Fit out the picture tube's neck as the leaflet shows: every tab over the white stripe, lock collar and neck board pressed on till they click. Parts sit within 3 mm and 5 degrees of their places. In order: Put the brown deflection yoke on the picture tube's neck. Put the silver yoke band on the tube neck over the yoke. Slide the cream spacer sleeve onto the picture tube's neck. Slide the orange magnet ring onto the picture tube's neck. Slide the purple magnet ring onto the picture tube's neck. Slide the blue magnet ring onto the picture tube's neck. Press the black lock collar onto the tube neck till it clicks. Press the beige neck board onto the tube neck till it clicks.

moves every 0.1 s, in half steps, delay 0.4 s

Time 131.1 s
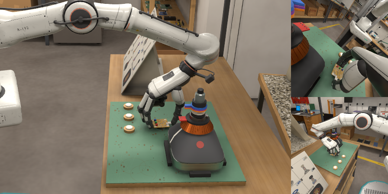C527 R521666534499600500401499484062t521523677i534607678m509607678r486557594l470555584e455574533

Rr500500496l501501496
Rt500504500r500500496l500501497
R498486500r500500496l500501497
R498466500500498502500r500501497l500501497
R498454498500490500500
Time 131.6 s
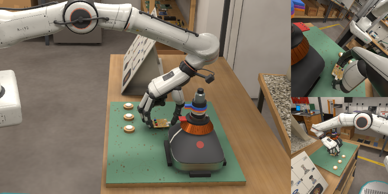C527 R521666534499600500401499484062t521524676i533607678m509607678r486557590l470556580e455574533

R498456498498476500500t501506500r499502498
R498458498498468500500
R500460498500466500500
R499462496500464500500
R499464496498466502500
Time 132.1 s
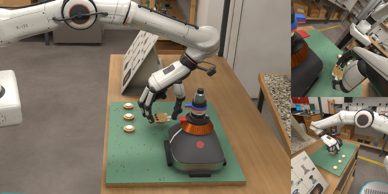C527 R521657534499600500404499472062t521524677i534607678m509607678r486558585l470558576e453569534

R499464494498466500500
R499464496500466500500
R501464496500464500500
R501468494498466500500
R500468492498466500500
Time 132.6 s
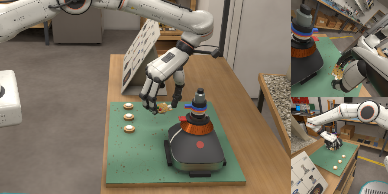C527 R522648533499600500417499445062t522524677i534607678m509607678r486559584l470558576e448558538

R502468491500466500500t499505499r500501499
R502468491500466500500
R502470491500466500500
R502470491500466498500
R504470491500466498500
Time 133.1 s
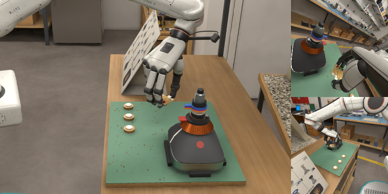C527 R523639531499600500440499420062t522524677i534607678m509607678r486559584l470558576e442547540

R504470491498466500500
R504470489498466500500
R504472489500466498500
R503472487500466498500
R503472487500468500500
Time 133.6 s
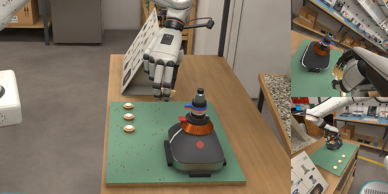C527 R524631529499600500470499405062t521524677i534607678m509607678r486559584l470558576e434536539

R505472487500466500500
R505474487500466498500
R505474487502466498500
R507474484502466498500t501505500m499498500
R507474484500466498500
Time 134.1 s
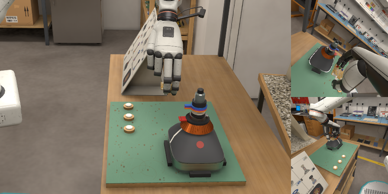C527 R526623525499600499507499400062t521524677i534607678m509607678r486559584l470558576e425527537

R507476484500466500500
R507476484500466500500
R508476482502466498500
R508474480502466498500
R508476480502468498500
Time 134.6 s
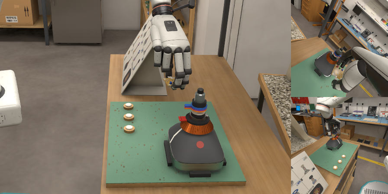C527 R528618522499600499536500407062t521524677i534607678m508607678r486559584l470558576e416520533

R508478482500468498500
R510478479500466500500
R509478477502464500500
R509480477502466500500
R509482477502466498500
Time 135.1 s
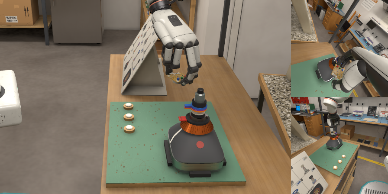C527 R531612517500600499564499423062t521524677i534607678m508607678r486559584l470558576e408515528

R513480477502466498500
R513480475502468498500
R512484473502466500500
R514486470502466500500
R516488470503466497500
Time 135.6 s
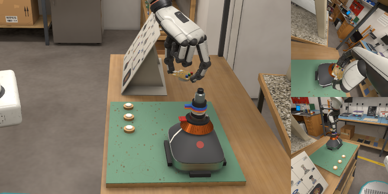C527 R535607511499600499586500450062t521524677i534607678m508607678r486559584l470558576e405514523

R516490470503466497500
R516494468502466500500
R517500468502466500500
R517506468503470497500
R516512470503478497500
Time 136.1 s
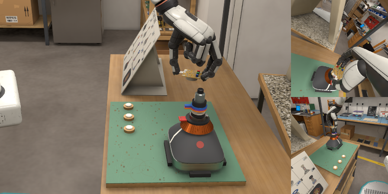C527 R539603503500600499598500481062t521524677i534607678m508607678r486559584l470558576e406515518

R511510477502486500500
R504504489
hold
R496498501502502498500
hold
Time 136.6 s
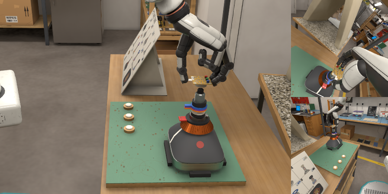C527 R544606495499600499600501506062t521524677i534607678m508607678r486559584l470558576e414519512

hold
R495502505
R493510508500498500500
R495512507
R497512503
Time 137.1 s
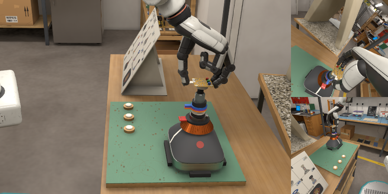C527 R544606494500600500600500506062t521524677i534607678m508607678r486559584l470558576e414519512

R496512501
R498512500
R498508500
Rt499505499m501498500
hold
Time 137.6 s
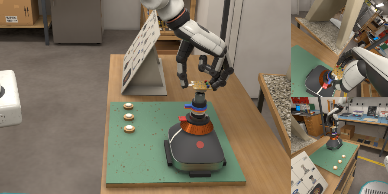C527 R544609496500600500600500507062t521524677i534607678m508607678r486559584l470558576e414519512

hold
Rt500504500i500498500
Rt500501500i500499500m500499500
Rt500499500i500501500m500501500
Rt501499500i500502500
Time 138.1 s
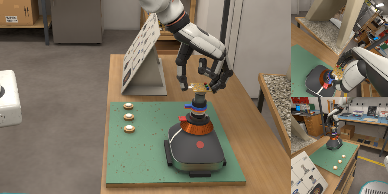C527 R544611496500600500600500507062t520524676i534607678m509607678r486559584l470558576e414519512

Rt501498500i500503500m500502500
Rt500498500i500503500m500503500
Rt500497500i500503500m500503500
Rt500499500m500503500r500499503l500499502
Rr500497505l500498506
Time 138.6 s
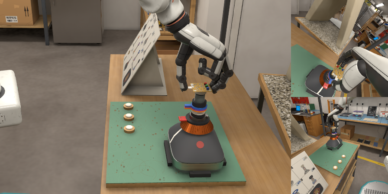C527 R544611496500600500600500507065t521522677i534609678m509608678r486559584l470558576e414519512

Ri500501500r500497505
R498496500t501500500r500498504l501499505
R498488500r500500503
R496482499r500500503l501500503
R492476500
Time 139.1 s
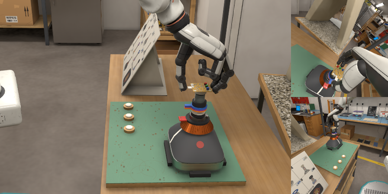C527 R544611496500600500600500507070t521520677i534612678m509612678r486557588l469556581e414519512

R485474499r500501502
R475478497r500501502
R464488494
R460498494
R464504496
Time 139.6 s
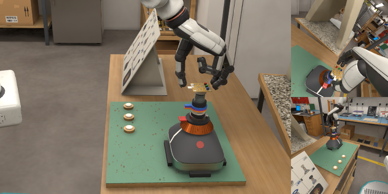C527 R543606496500600500600500507070t521520677i534612678m509612678r486556592l470555585e412518512

R477508497
R487510499
R494514499
R498512500
R498516500
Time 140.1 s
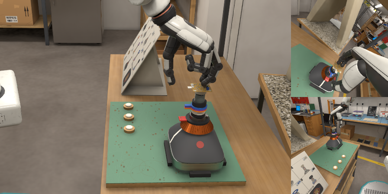C527 R534606494501600500600499507070t521520677i534612678m509612678r486557594l470555585e405514513

R498522500
R496528499499500504500
R496532499i500502500m499502501
R496532499m499503501
R496530499i500504501m499504501
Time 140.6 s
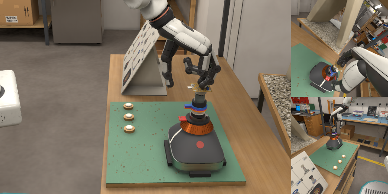C527 R534608494502600500600498507069t521520677i534611678m509611677r486557594l470555585e405514513

R496520499
R496510499i500505501m499505502
R496500501m500505502
R498490500i500504501
R500484500
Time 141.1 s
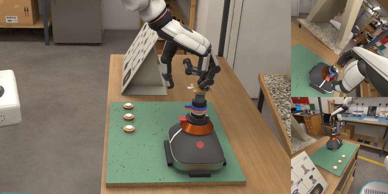C527 R534608494503600500600497507069t521520677i533610678m509611677r486557594l470555585e405514513

R498482500i500498500m500499500
R498488500m500497499
hold
hold
Ri500499500
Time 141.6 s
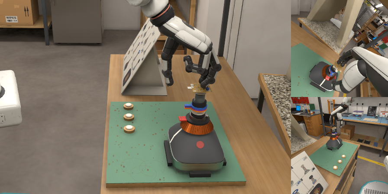C527 R534606494500600500600500507073t521520677i534615679m509615679r486557594l470555585e405514513

hold
R489490498t500494500i500506500m500506500
R476478495t500493500i500507500m500507500
R455468489
R433468484
R422474480
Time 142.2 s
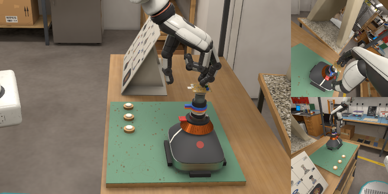C527 R533605494500600500600500507073t521520677i533613678m509613678r486557594l470555585e404514513

R420480481
R429486483
R444490486
R463494492
R483498496
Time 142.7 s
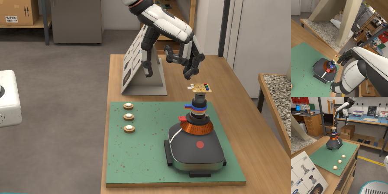C527 R516598489501600500600499507084t521514677i533619678m509619678r486557594l470555585e389509516

hold
hold
hold
hold
hold
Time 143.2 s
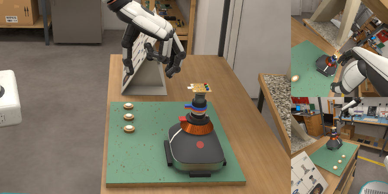C527 R508596487500600500600500507084t521514677i533619678m509619678r486557594l470555585e382507518

R500498502
hold
hold
hold
hold
hold
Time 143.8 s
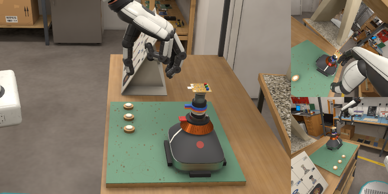C527 R508596487500600500600500507084t521514677i533619678m509619678r486557594l470555585e383507518

hold
hold
hold
hold
hold
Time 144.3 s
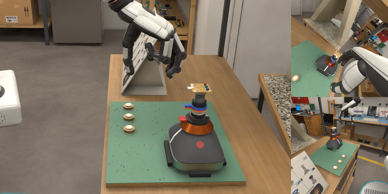C527 R508596487500600500600500507084t521514677i533619678m509619678r486557594l470555585e383507518

hold
hold
hold
hold
hold
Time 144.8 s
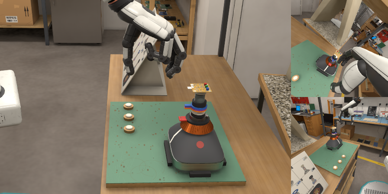C527 R508596487500600500600500507084t521514677i533619678m509619678r486557594l470555585e383507518

done
